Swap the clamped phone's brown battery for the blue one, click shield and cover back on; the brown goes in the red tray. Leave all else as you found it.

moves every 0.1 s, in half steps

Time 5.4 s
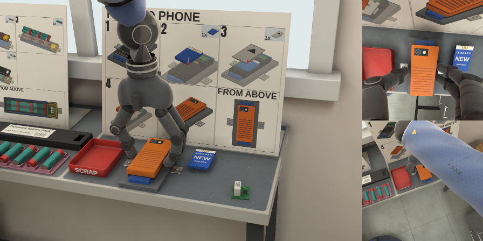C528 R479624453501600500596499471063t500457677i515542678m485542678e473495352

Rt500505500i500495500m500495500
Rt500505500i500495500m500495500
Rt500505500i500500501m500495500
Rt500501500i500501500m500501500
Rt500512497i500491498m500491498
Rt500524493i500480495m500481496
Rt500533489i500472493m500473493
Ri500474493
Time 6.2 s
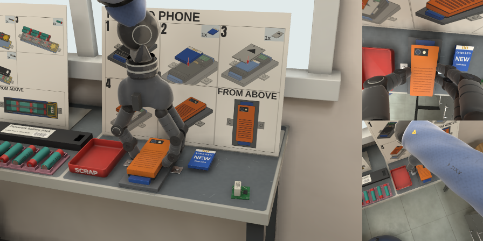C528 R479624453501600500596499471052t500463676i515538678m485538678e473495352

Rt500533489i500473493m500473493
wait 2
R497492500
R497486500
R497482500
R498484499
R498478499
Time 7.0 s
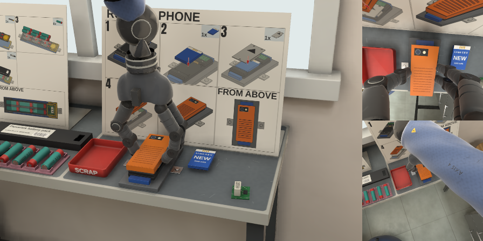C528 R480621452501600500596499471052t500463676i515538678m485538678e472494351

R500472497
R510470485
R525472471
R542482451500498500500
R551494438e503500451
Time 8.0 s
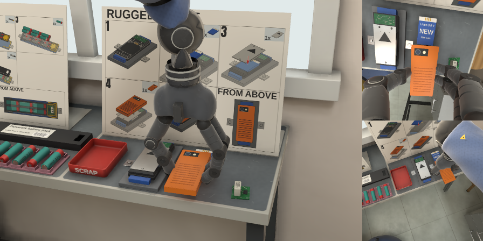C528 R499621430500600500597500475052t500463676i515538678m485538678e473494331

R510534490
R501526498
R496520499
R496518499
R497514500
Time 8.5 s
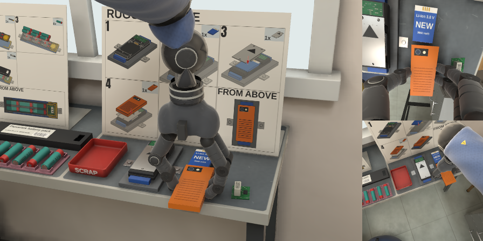C528 R500628429500600500597500475052t500463676i515538678m485538678e475498331

R499508502
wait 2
R497500500t500517495i500486497m500486497
R497498500t500500499i500499500m500499500
R500496500t500498500i500501500m500501500
R500494500t500498500i500503500m500503500
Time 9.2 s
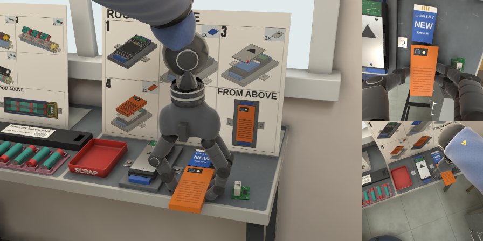C528 R501628429500600500597500475057t500460676i515540678m485539678e475498331

R497484500t500498500i500504500m500504500
R494470501t500494500i500506500m500506500
R488458511t500494500e491478509
R482452522i500502500m500502500
R482458522
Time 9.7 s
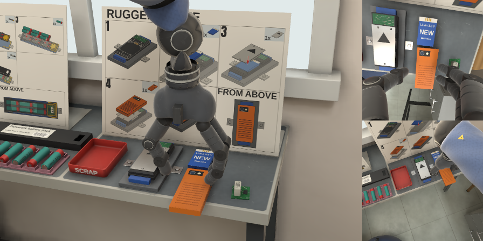C528 R498620432501600500597499475068t500454676i515545678m485545678e473494332

R487468515
R493482507
hold
hold
Rt500499501m500501501
Rt500493503i500506502m500507502
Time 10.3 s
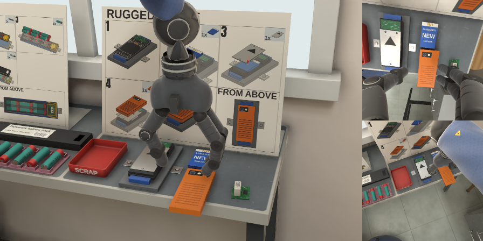C528 R497617433501600500597499475070t500453677i515545678m485546678e472492333

Rt500481505i500521504m500521504
Rt500464502i500530503m500533502
Rt500466499i500537498m500532499
Rt500475496i500526496m500523497
Rt500488497m500514497
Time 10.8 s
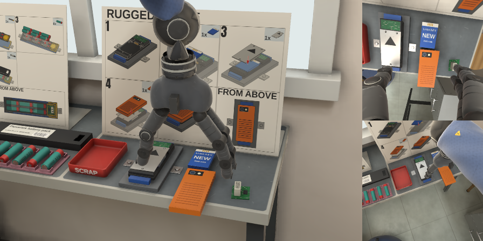C528 R497617433501600500597500475152t500411678i515587679m485585680e472492333

Rt500494498
Rt500498499
R495496504t500504499i500496500m500497499
R491496513t500512500i500488500m500489500
R484498523t500511500i500488500m500489500
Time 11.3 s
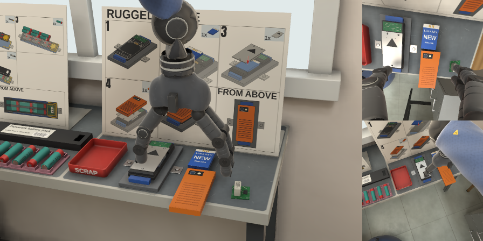C528 R496617435501600500597500475142t500417677i515581679m485582679e472492334

R477498530498502499500t500510500i500489500m500489500
R475498532t500507499i500489499m500490499
R474496533500502500500t500506499i500489499m500490499
R474496533502504501500t500506500i500488500m500490500
R474496533t500507500i500487500m500488500
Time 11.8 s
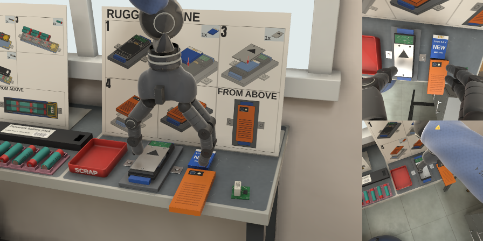C528 R490617443500600500596500473114t500428677i515564678m485566678e472492342

R477498533501502498500t500508500i500487500m500488500
R476498534501502498500t500508500i500488500m500488500
R474496533500502500500t500509500i500487497m500488500e497500532
R474496533500502500500t500509500i500488493m500488497e496500534
R474498533500502500500t500509500i500490491m500488492e499504533
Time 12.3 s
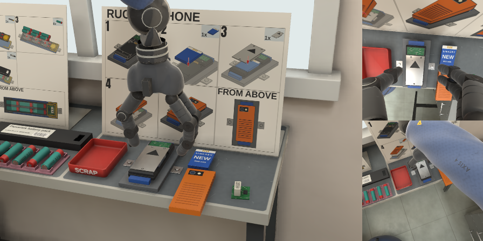C528 R484617452501600500596499471081t500441677i515543673m485546676e471491350

R477504530t500510500i500494492m500487485e501508530
R481508523t500509500i500496493m500495493
R487514515t500512493i500497494m500497493
R491520509t500512488
R496522502t500510488i500501500m500501500
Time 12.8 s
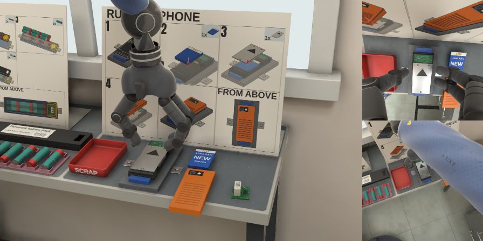C528 R481621457501600500596499471055t500459668i515536663m485536663e472493356

R497522500t500508498i500495498m500495497
R498518499t500497503i500500499m500499499
R497516500t500499498i500500499
R497508500t500503496i500499499m500499499
R497502500t500510495i500493498m500494498
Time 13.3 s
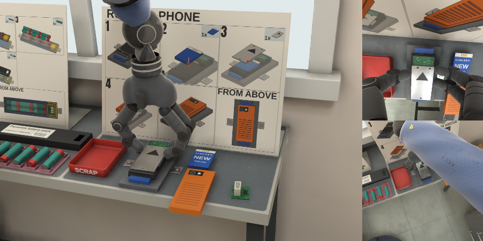C528 R481626457501600500596499471048t500464664i515535662m485534662e473496357

Rt500501497i500501500m500501500
Rt500497498
Rt500496497m500504501
Rt500498499
R499498502
hold
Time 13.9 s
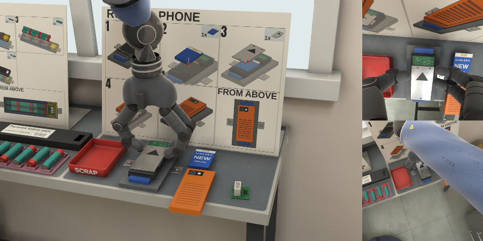C528 R481626457501600500596499471051t500462660i515536662m485536662e473496357

hold
hold
Rt500506498i500495498m500495498
hold
hold
Rt500498500i500495499m500495499
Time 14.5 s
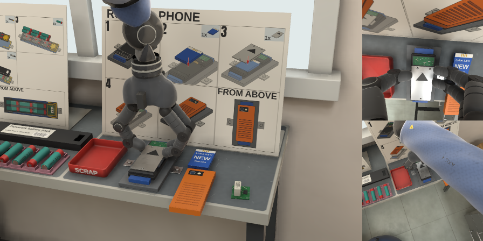C528 R481626457501600500596499471043t500466659i515532660m485531661e473496357

Ri500495500m500499500
Rt500499500i500499499m500498499
Rt500504499i500497498m500496498
Rt500507498i500494497m500494497
Rt500508497m500493497
Ri500493497m500492497
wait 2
R497496500
R497494500
R497492500
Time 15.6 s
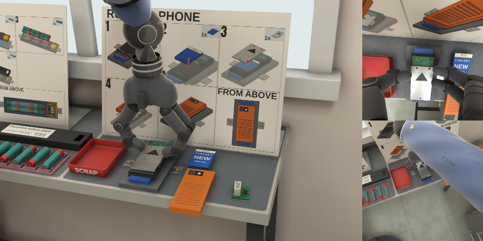C528 R481625457501600500596499471043t500465660i515531660m485530660e473496357

hold
R497494500
R497494500
R497492500
hold
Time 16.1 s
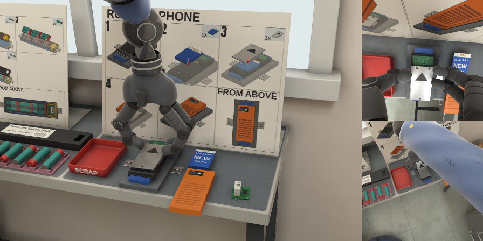C528 R481624457501600500596499471043t500465660i515531660m485530660e473496356

R497492500
R497492500
R497482500500498500500
R500474497
R514476483
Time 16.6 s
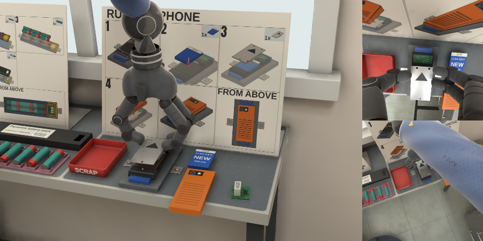C528 R482621456501600500596499472043t500465660i515530660m485530660e472494355

R533484467500498500500
R558490445
R574496430e506502446
R576504426498498499500
R569510433
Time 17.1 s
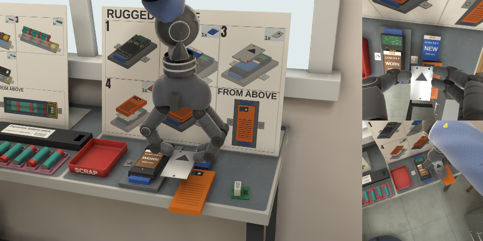C528 R499621440501600500596500473043t500465660i515530660m485530660e473493342

R542522461
R515530486
R498520499
hold
R497496500
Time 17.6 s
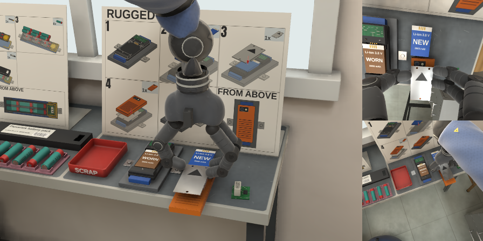C528 R503626436501600500596499473043t500465660i515530660m485530660e475497339

hold
R497500500i500494499m500494498
R497506500t500506497i500496499m500495498
R499512502t500505497
R499514502t500504498i500497499m500496499
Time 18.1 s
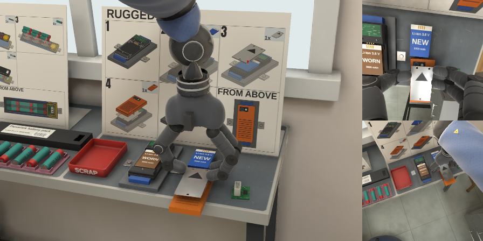C528 R503628436501600500596499473043t500465659i515531660m485530660e475498340

R497512500m500497499
R497506500t500503499i500498500
Ri500498499
Rt500502499
hold
Ri500499500m500498500
R497500500t500501500m500499500
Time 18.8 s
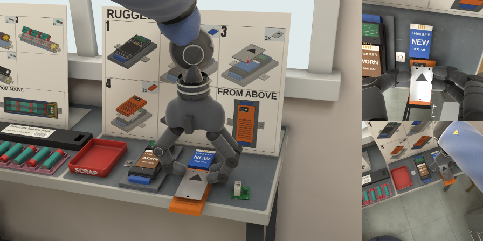C528 R503629437501600500596499473043t500465658i515530660m485530660e475499340

Rt500500501i500501500m500501500
Rt500498504i500503500m500503500
Rt500497505i500504500m500504501
Rt500498504
hold
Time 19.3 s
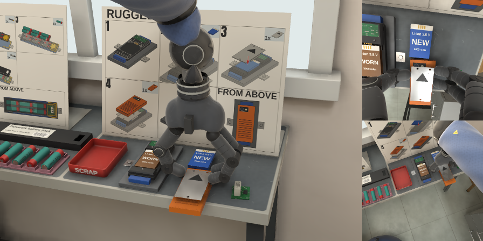C528 R503629437501600500596499473048t500463662i515534660m485534660e475499340

Rt500498502
Rt500497502
Rt500497501
Rt500498499
Rt500499498
Rt500499498
Rt500499498
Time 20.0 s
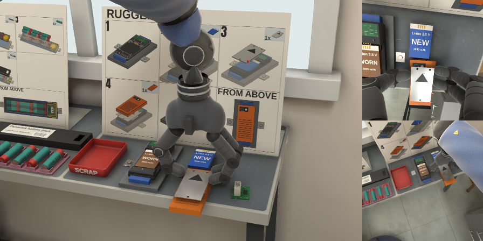C528 R503629437501600500596499473049t500462660i515534660m485534660e475499340

Rt500498500
Rt500500502
R497496500t500501502
Ri500503504m500503503
hold
Rt500500501
Rm500500501
R497496500
hold
R496494499t500499500
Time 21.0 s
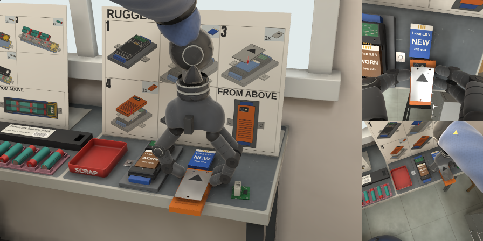C528 R503629437501600500596499473052t500462662i515537664m485537664e475499340

R496492499
R497482500
R495472504
R481462509500502500500
R465460519
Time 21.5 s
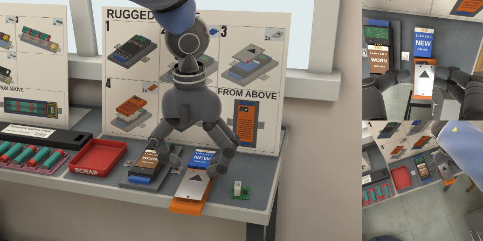C528 R501623438501600500596499473053t500461662i515537664m485537664e474496339

R441472532500502500500
R423488544500502500500e494492533
R415498548500502500500e496496541
R423500544e498500538
R445512530500502503500e502510528
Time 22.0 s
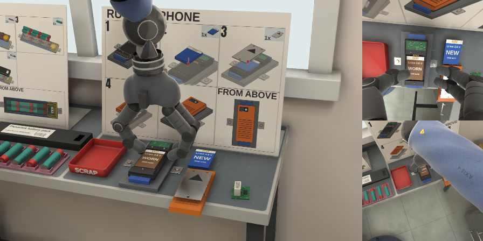C528 R482621449501600500596499471053t500461662i515537664m485537664e472493347

R467522516e506520519
R484524508
R493520503
R497510500
hold
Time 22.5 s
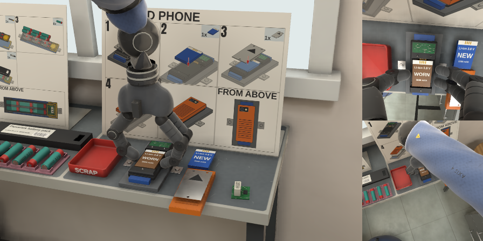C528 R479627450500600500596500470053t500461662i515537664m485537664e474496350

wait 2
Rt500504497i500496497m500496497
Rt500505496i500495496m500495496
hold
Ri500496499m500497499
Rt500501500i500495500m500495500
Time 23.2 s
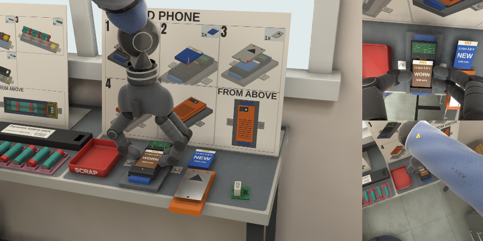C528 R479627450500600500596500470043t500466658i515532660m485532660e474496350

Rt500501500i500495500
Rt500502500i500495500m500495500
Rt500506500i500495500m500495500
Ri500495500m500495500
R497498500t500501500i500499500m500499500
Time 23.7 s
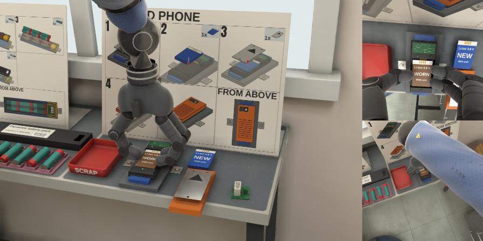C528 R479626450500600500596500470036t500468659i515527661m485527661e474496350

Rt500502498i500498498m500498498
Rt500504498i500496498m500497498
Rt500505497i500496498m500496498
Rt500505498
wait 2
R497492500
R497484500
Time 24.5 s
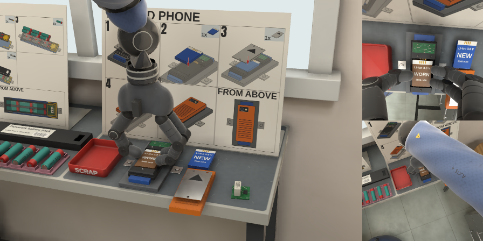C528 R479626450500600500596500470036t500468659i515527660m485526660e474496350

R490474503
R481468506
R455476515
R430488524
R413496530
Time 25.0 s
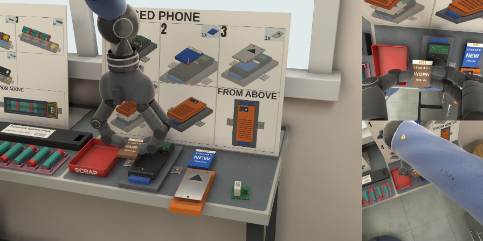C528 R468621454500600500596500471036t500468659i515527660m485526660e472493352

R410498530e492496539
R414498528e491496540
R425500523e495500535
R451508514
R475516507
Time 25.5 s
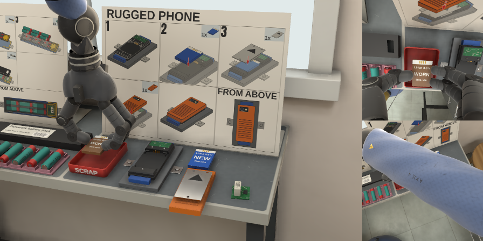C528 R451623459501600500596499470036t500468659i515527660m485526660e470492362

hold
R496502502
hold
hold
R499504502
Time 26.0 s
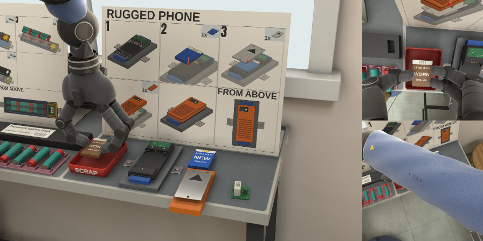C528 R450624460500600500596500470036t500468659i515527660m485526660e470493363

R499512502
R498516503
R498514503
R497508500
hold
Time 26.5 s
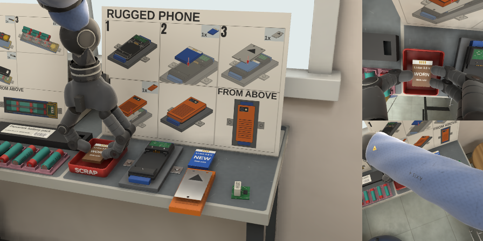C528 R450628460500600500596500470036t500468659i515527660m485526660e471495364

R497498500
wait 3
Rt500503499i500498499m500498499
R496496499t500499500i500499500m500499500
R494496501t500498500i500502500m500502500
R494492501t500497500i500503500m500503500
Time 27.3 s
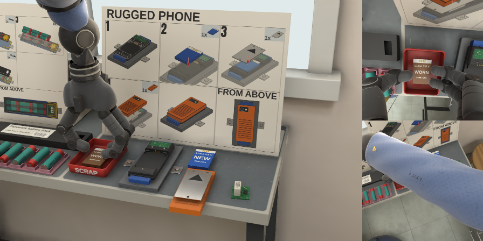C528 R450628460500600500596500470037t500467659i515527660m485527660e471495364

R496482502t500497500i500506500m500506500
R503472500t500499500
R527470497
R555474495t500501500i500501500
R585484491
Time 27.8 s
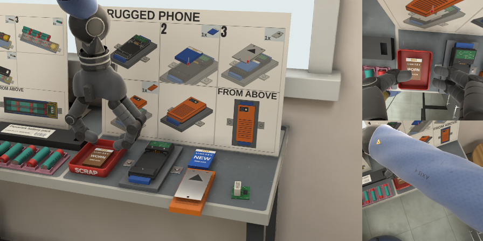C528 R458622460500600500596500471044t500466659i515532660m485532660e471493361

R604492488e506504475
R610496487
R610496489
R608498488
R610496487
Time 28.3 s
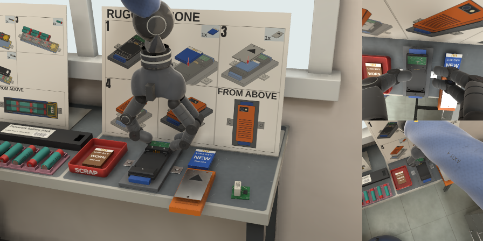C528 R488622456499600500596501471044t500466659i515532660m485532660e472495355

R605496486
R595498491
R561510494
R528520498
R507516500
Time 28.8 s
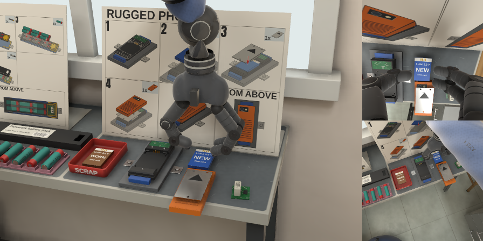C528 R506625454499600500596501470044t500466659i515532660m485532660e474498356

hold
hold
hold
R497506500
R498514499e501506508
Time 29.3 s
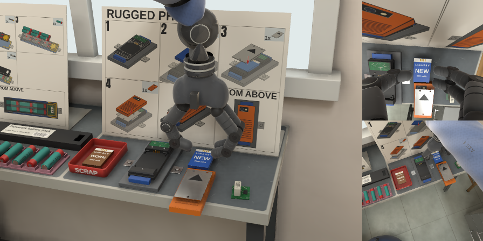C528 R506626454500600500596500470044t500466659i515532660m485532660e474499356

R498520499e503512510
R497518500
R497512500
R497502500
hold
hold
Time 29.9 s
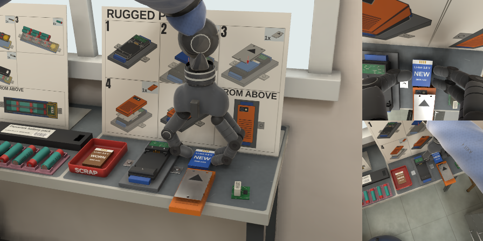C528 R506630454500600500596500470044t500466659i515532660m485532660e475501357

Rt500505500i500496500m500496500
Rt500506500i500495500m500495500
Ri500495500m500495500
Rt500504500i500495500m500495500
Rt500499499i500499499m500499499
Rt500501498i500498498m500498498
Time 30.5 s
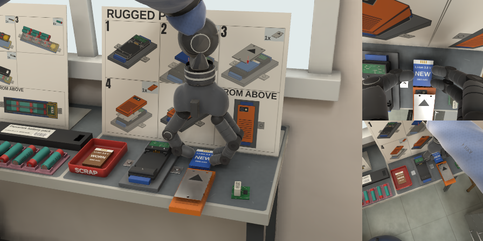C528 R506630454500600500596500470036t500470659i515528660m485528660e474501357

Rt500504497i500496498m500497498
Ri500497499
Rt500505498i500496499m500496499
hold
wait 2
R497492500
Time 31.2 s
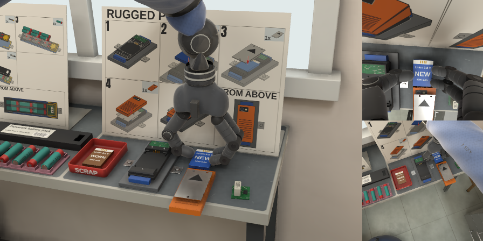C528 R506630454500600500596500470036t500470658i515528660m485528660e475501357

R497482500
R491466499
R480454498
R444456493
R409470487
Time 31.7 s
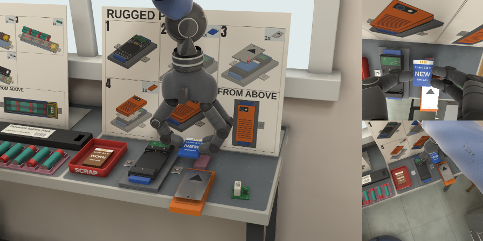C528 R498621453500600500596500470036t500470658i515528660m485528660e473496354

R391484485
R397496484
R428514488
R462524495
R486520500e504510508
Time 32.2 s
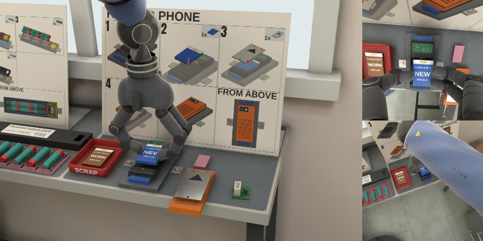C528 R480624450501600500596499470036t500470658i515528660m485528660e473495349

hold
hold
hold
R494500501
R492504501
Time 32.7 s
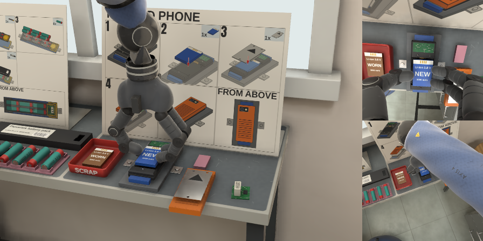C528 R479625450500600500596500470036t500470658i515528660m485528660e473495350

R494506501
R497504500
R497504500
R497506500
hold
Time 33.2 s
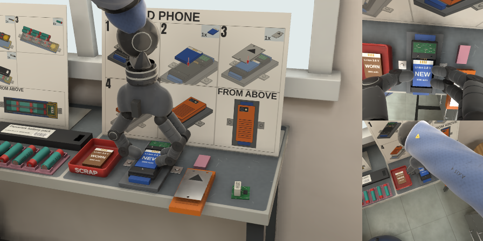C528 R479627450500600500596500470036t500470658i515528660m485528660e474496350

hold
Rt500504499i500497499m500497499
Rt500501500i500499500m500499500
R497498500t500499500i500501500m500501500
Rt500498500i500502500m500502500
Rt500496500i500504500m500504500
Rt500495500i500505500m500505500
Rt500495502i500506502m500506502
hold
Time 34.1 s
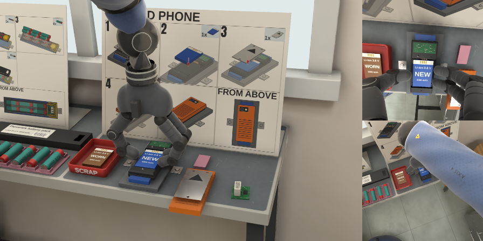C528 R479627450500600500596500470048t500464659i515534661m485534661e474496350

Rt500498502i500503502m500503502
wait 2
R497496500
R497494500
R497486500
R500478497
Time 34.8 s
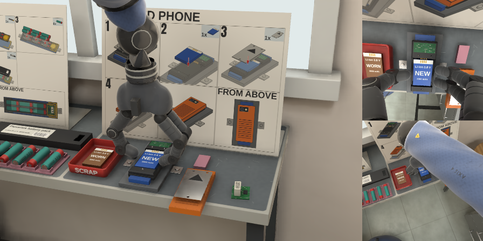C528 R479625450500600500596500470051t500462661i515536662m485536662e473496350

R517474483500498500500
R538476463
R560484442500498500500
R574492432
R574498432498498499500e502504448
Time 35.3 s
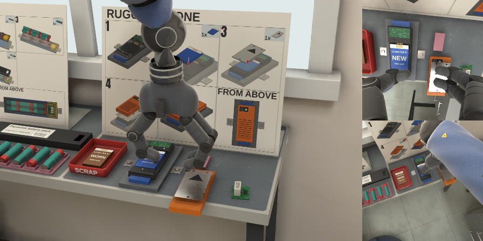C528 R493622437500600500596500472051t500462661i515536662m485536662e473495338

R565502438e502504460
R541512463
R517522483
R503518495
hold
